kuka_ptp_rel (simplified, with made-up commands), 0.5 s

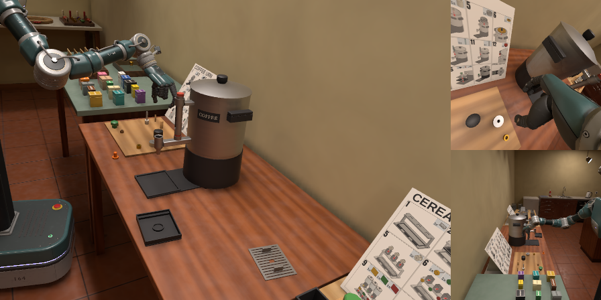R joints 37 33 -41 93 12 -90 71, 607 -218 204, 0 1 -100, 79 -62 0, 56, tips 15 11 124, 24 82 125, 7 82 126, -10 40 66, -22 39 60. Torso joints 810. Base. Camera 448 -1479 656, 29 85 -45, 96 -27 12

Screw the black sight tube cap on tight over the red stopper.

PTP_REL {A1 -2.90, A2 -11.14, A3 -5.46, A4 -11.36, A5 -9.83, A6 4.70, A7 7.70}
GRIP(55.8)
